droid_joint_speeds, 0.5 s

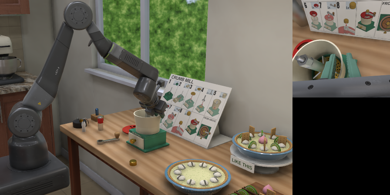R joints 23 36 87 62 41 97, 613 -128 1020, 65 35 -68, 34 -93 -16, 21. Torso joints 502. Base. Camera -329 -1253 1500, 59 76 -26, 79 -61 0

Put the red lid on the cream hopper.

[-0.12, -0.08, -0.21, -0.36, 0.30, 0.17, 0.81, 0.000, 0.000, 0.000, 0.000]
